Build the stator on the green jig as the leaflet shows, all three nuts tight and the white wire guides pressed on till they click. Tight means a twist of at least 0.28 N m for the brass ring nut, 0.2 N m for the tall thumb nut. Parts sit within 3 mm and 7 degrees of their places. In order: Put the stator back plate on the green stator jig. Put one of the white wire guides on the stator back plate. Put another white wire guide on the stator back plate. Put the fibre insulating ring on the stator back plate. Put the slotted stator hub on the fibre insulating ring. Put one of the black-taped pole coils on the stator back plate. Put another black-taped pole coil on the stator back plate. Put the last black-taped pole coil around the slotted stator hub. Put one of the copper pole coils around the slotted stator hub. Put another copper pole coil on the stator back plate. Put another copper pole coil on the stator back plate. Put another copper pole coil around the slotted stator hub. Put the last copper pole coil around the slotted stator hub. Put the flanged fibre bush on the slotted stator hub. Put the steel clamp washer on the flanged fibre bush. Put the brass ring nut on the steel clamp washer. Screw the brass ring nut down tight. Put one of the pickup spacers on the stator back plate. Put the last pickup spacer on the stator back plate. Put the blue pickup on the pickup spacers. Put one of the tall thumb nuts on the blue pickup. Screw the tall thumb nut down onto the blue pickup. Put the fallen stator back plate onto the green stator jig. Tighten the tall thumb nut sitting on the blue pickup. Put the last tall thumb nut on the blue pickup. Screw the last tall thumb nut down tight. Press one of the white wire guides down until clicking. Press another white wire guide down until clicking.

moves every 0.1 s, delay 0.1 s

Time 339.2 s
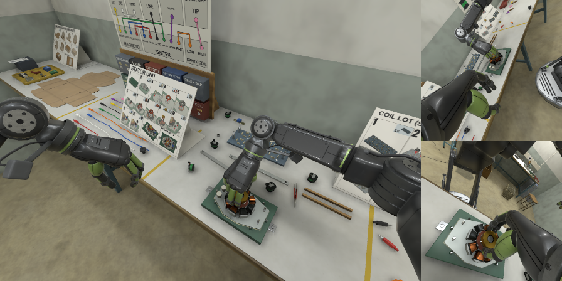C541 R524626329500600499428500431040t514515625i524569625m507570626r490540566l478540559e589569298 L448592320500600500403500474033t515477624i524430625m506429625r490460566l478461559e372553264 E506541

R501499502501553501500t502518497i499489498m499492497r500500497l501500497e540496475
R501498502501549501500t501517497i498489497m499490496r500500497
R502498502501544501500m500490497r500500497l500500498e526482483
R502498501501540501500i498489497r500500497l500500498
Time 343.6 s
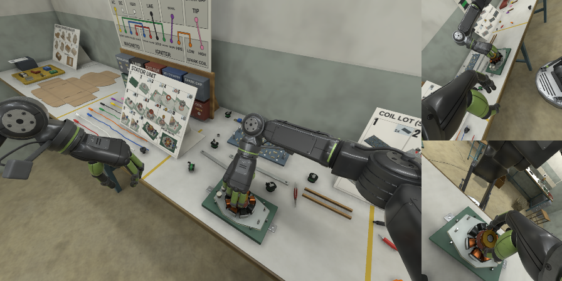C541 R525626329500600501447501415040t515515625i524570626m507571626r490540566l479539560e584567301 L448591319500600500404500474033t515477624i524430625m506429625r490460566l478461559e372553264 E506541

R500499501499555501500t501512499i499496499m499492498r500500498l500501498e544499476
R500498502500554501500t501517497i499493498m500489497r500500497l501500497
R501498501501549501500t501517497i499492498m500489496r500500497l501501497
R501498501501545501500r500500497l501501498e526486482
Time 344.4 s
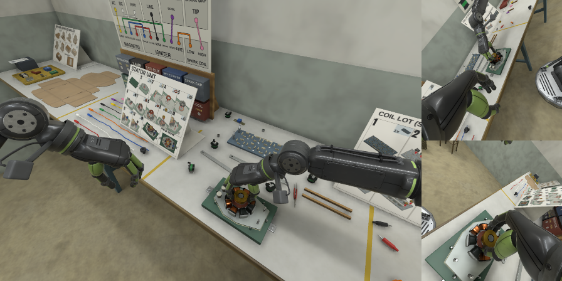C541 R525627330501600499408501538036t515519624i524569625m506571626r490540560l479540554e610562286 L448592320500600500404500474033t515477624i524430625m506429625r490460566l478461559e372553264 E506541

R502498499501536501500r500501497l500501498
R502498499500537500500
R502498499500540500500
R502498499500547500500t500515497r500501499l500501499
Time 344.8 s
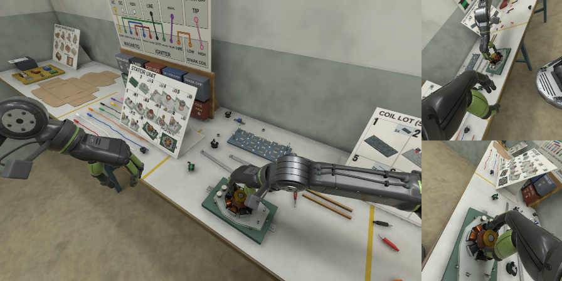C541 R525627330501600499441501581036t515519624i524569625m506571626r490541557l478541552e611565284 L448591320500600500404500474033t515477624i524430625m506429625r490460566l478461559e372553264 E506541

R502499499500553501500
R502499499500555500500e462518523
R502498498500545500500t500509499i499495499m500492498
Rt500502500i500499500m500499500
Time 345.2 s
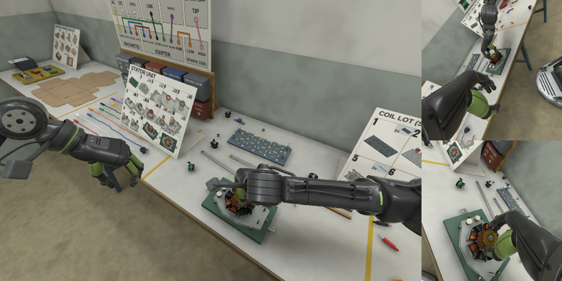C541 R525627330499600500513500599036t515519624i524569625m506571626r490542556l478542551e600574290 L448592320500600500404500474033t515477624i524430625m506429625r490460566l478461559e372553264 E506541

R502499498500494499500t500499500i500502500m500502500
R501499498500469499500t500497500i500504500m500504500
R501498498500453499500t500494500i500508500m500509500r500499502l500499501e534481482
R501498498501447499500t499494500i500508500m500507499r500497503l500498504
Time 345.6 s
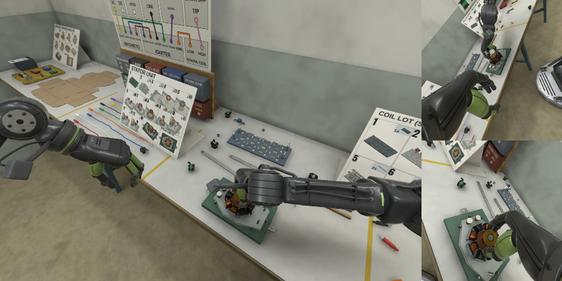C541 R525627330500600499494501600043t515516624i524573625m506575626r490542557l478542551e601575290 L448592320500600500404500474033t515477624i524430625m506429625r490460566l478461559e372553264 E506541

R499498499501449500500t500499500i499505500m500503499r500499506l500499504e524475486
R499499499501456500500t500501500i499501500r500500504l500499503
R500498500501462501500r500500503
R500499499500465501500r500500502l501500502
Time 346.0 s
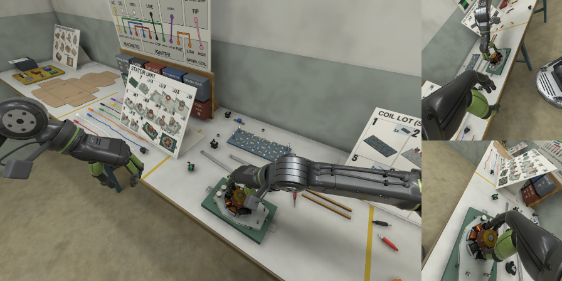C541 R525627330501600500430501571051t515514624i524579625m506580625r490540562l478540556e611565284 L448592320500600500404500474033t515477624i524430625m506429625r490460566l478461559e372553264 E506541

R501498500500466500500r500500502
R501498500501467500500r500500502
R500499500501467500500r500500502l500500502e493511505
R500500499500462500500e487529506
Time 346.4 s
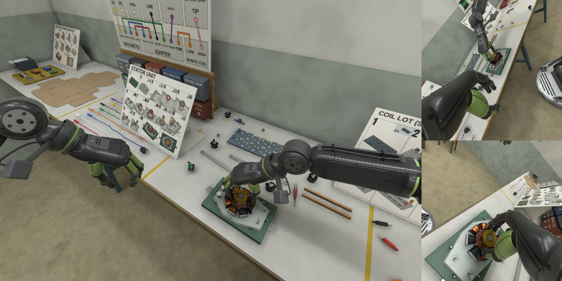C541 R525626330501600500404501527051t515514624i523579625m506580625r491540565l479540557e610560286 L448592320500600500404500474033t515477624i524430625m506429625r490460566l478461559e372553264 E506541

R501500498500458500500t500503500i500498500m500498500l500499502e480531510
R501500498500454500500t500505500i500495500m500495500
R501500498500450500500t500505500
R500499498500465500500t500505500i500495500m500495500
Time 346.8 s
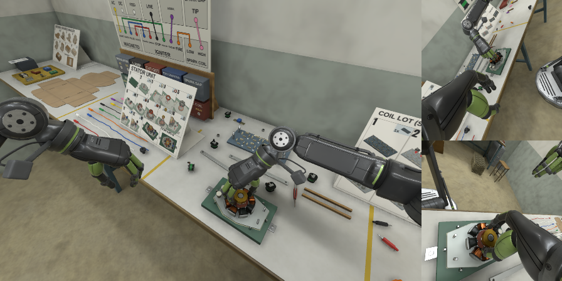C541 R524627330500600500408500462044t515517624i523576625m506576625r490540566l479539560e602571290 L448592320500600500404500474033t515477624i524430625m506429625r490460566l478461559e371553264 E506541

R500499499501490500500t500499500i500495500m500495500
R500498500501517499500t499500500i500495500m500495500
R501499500500539499500i500495500m500495500e528494483
R502499500500547500500i500499500m500498500
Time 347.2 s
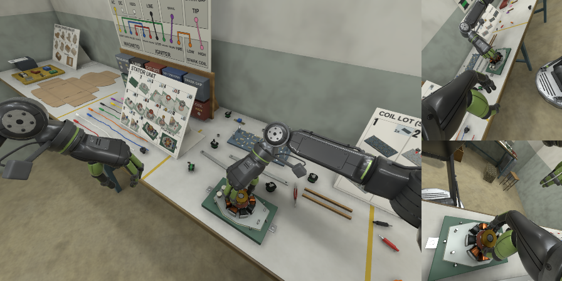C541 R524626330500600500408500461040t515516625i524570626m506571626r490540566l479539560e598572292 L448592319500600500404500474033t515477624i524430625m506429625r490460566l478461559e372553264 E506541

R502498500501545501500t501507499i500498499m500497499l500500499
R502498501501543501500t501513498i499494499m500494498r500500498l501500497
R502499500500539501500t501518497i499491498m500491497r500500497
R501499500500537501500l501501497e509500491
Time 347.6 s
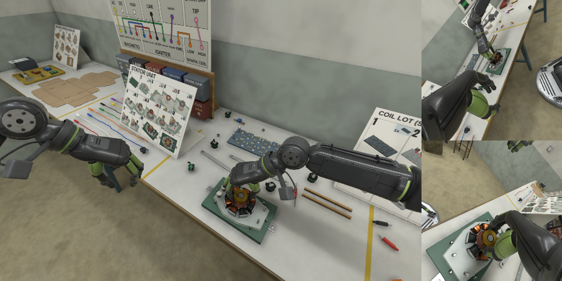C541 R524626330501600500404501527037t515519624i524570626m506571626r491540564l479539558e609568285 L448591320500600500404500474033t515477624i524430625m506429625r490460566l478461559e372553264 E506541

R501499500500537500500t501517496i499489497m500489496r500500497
R502499499500538500500r500500497l500500498
R502499499500539501500i498490498l500500498
R502499499500543501500t502517497r499500497l500500498
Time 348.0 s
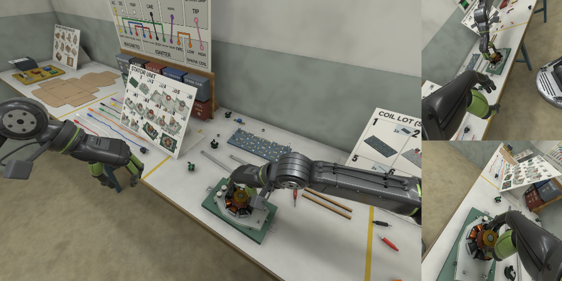C541 R525627330501600500434501575036t515519624i525569625m507571626r491540561l479540555e612570282 L448592320500600500404500474033t515477624i524430625m506429625r490460566l478461559e372553264 E506541

R502499499500549500500
R502500499499552500500r500501497l500501498e468519520
R502500499499553500500
R502499498500539500500
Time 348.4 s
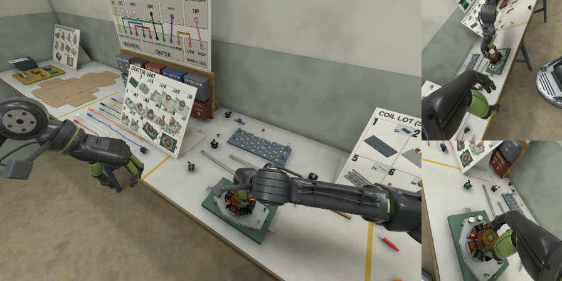C541 R525626331499600500502500600036t515519624i524570626m507571625r490540558l479541552e603578287 L448592320500600500404500474033t515477624i524430625m506429625r490460566l478461559e372553264 E506541

R502500498500518499500r499501499l500501499
hold
hold
Rt500517497m499490497r500501499
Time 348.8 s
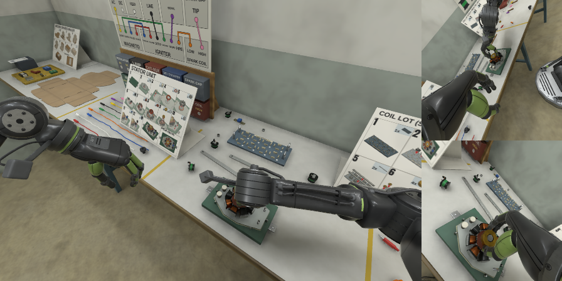C541 R525626330500600501527499596036t516519624i524569626m507570625r490541557l478542551e595582291 L448591320500600500404500474033t515477624i524430625m506429625r490460566l478461559e372553264 E506541

R501499498499498500500t500508499i499495499m500495499r500501500
R501499498499494500500t500499500i500501500m500501500r500499500
R501500498500480500500t500498500i500502500m500502500r500499500e516490494
R500499498500466499500t499496500i500504500m500504500
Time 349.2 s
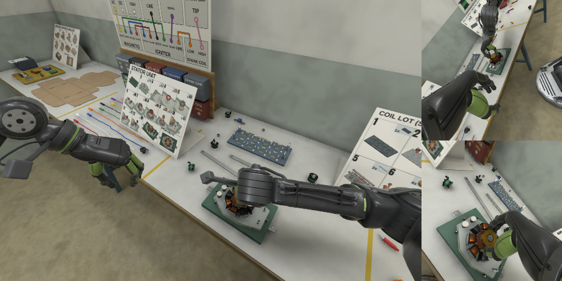C541 R525626330500600500520500598039t517518624i524571626m506572626r490541556l478542551e595582291 L448591320500600500404500474033t515477624i524430625m506429625r490460566l478461559e372553264 E506541

R500499498500459500500t499494500i500509500m500508500r500500502l500499502
R500499499500458500500t499497500i500509500r500499506l501498503
R500498499501457500500t499500500i500505500m500504500r500499504l501498505e524481486
R500498499501458501500i500500499l500500504
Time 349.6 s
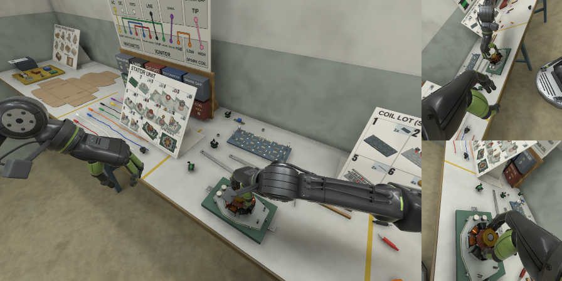C541 R525626330501600499461501592052t515513624i524581626m506580626r490540560l479540554e606576285 L448591320500600500404500474033t515477624i524430625m506429625r490460566l478461559e372553264 E506541

R500499499500460501500r500500502l500500503
R500499499500462501500e505479501
R500497500501475501500r500500502l500500502
R501497501501490501500r500500502
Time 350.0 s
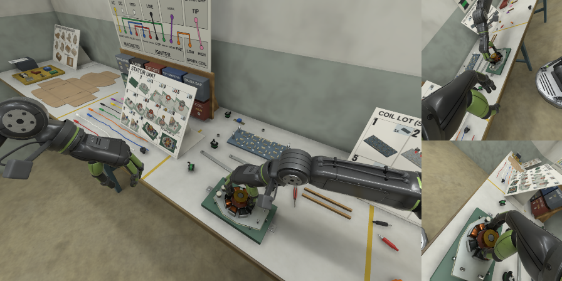C541 R524627330501600500417501556051t515514625i524579625m506580626r490540563l478540558e612567283 L448592320500600500404500474033t515477624i524430625m506429625r490460566l478461559e372553264 E506541

Rr500500502
Rr500500502l501499501
Rt500504500i500497501m500496500
R501500499500501500500t500505500i500495501m500494500
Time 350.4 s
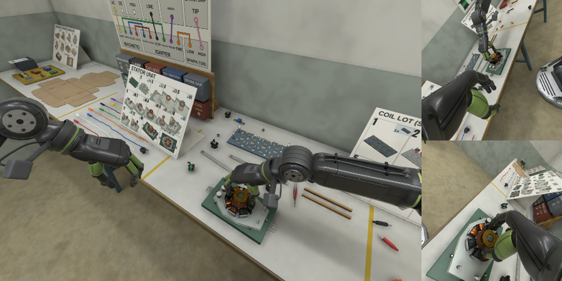C541 R524626330500600500415500552050t515514625i524579625m506580626r490540565l479539559e612566283 L448592320500600500404500474033t515477624i524430625m506429625r490460566l478461559e372553264 E506541

R501500499500502500500t500505500m500494500
R501500499500503500500t500504500i500494500m500494500
R501499499500503500500t500499500i500493500m500494500
R500499499500507501500i500493500m500494500
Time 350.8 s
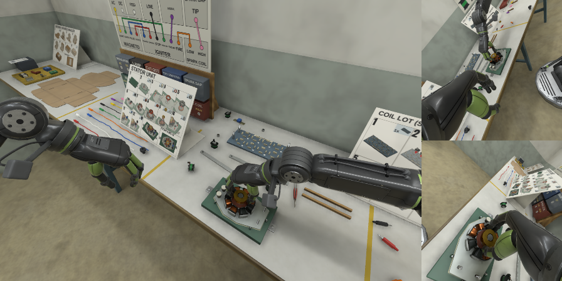C541 R525627330500600500417500555039t515518625i524573626m506572626r490540566l479539560e612566283 L448592320500600500404500474033t515477624i524430625m506429625r490460566l478461559e372553264 E506541

R500500499500512500500t501510498i499495498m500495498
R501500498500514500500t502525495i498491497m499491496r500501498l500500498
R501499498500515500500t504535490i498486496m499486494r500500497l501500497
R501498499500515500500t505534489i498485496m499485494r500500497
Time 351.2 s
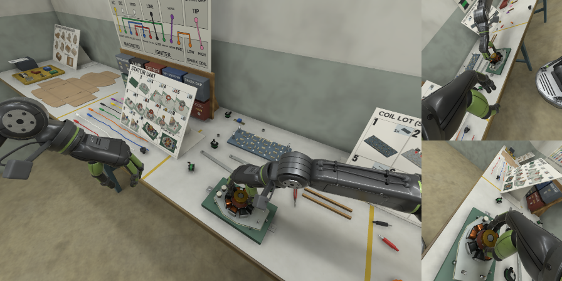C541 R525627330500600500428500569036t514519624i524571625m506571625r490540564l479539558e612568283 L448592320500600500404500474033t515477624i524430625m506429625r490460566l478461559e372553264 E506541

R500499499500515500500t505534489i498483495m500483493r500500497l501500497
R500498499501510501500r500500497e497501502
Rm500483494r500500497l500500498
R500498499500501500500r500500497l500500498
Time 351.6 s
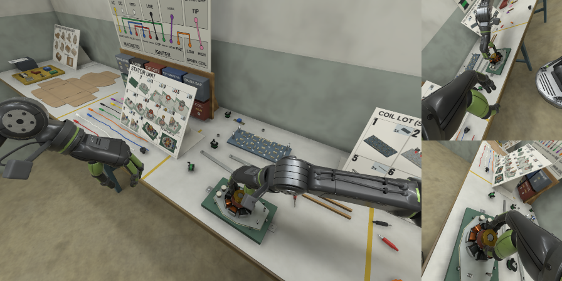C541 R525627330500600500441500581035t514520624i524571625m506571625r490540561l479539555e611570283 L448592320500600500404500474033t515477624i524430625m506429625r490460566l478461559e372553264 E506541

hold
Rr500501498l500501498
hold
hold
R500499499500506500500r499501499l500501499
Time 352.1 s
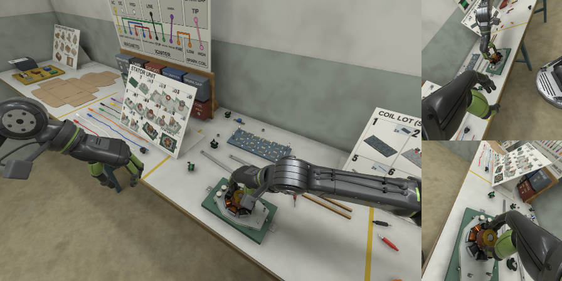C541 R525627330500600500442500581035t514520624i524571625m506571625r490540557l479540552e611569283 L448592320500600500404500474033t515477624i524430625m506429625r490460566l478461559e371553264 E506541

R500499499500513500500
R500499499500515500500
R500499499500515500500r500502499l500501499
R500499499500515500500
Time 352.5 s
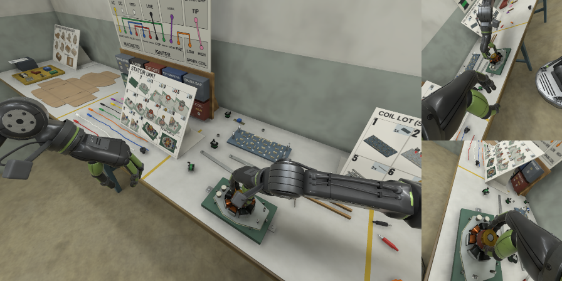C541 R525627330500600500457500590035t514520624i524571625m506571625r490541557l478541552e609571284 L448592320500600500404500474033t515477624i524430625m506429625r490460566l478461559e371553264 E506541

R500499499500514501500
R500499499500509501500
hold
hold
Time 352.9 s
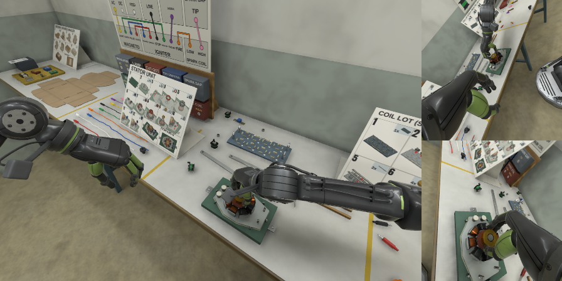C541 R525627330500600500472500596035t514520624i524570625m506571625r490543556l478542551e607574285 L448592320500600500404500474033t515477624i524430625m506429625r490460566l478461559e371553264 E506541

R501498499t506531490i497484496m499484494
R501498499500503500500t506528492i498486497m499486495
R501498499500516500500t505525493i498487497m500487495
R501498499500529500500t504523494m500488496e479509513
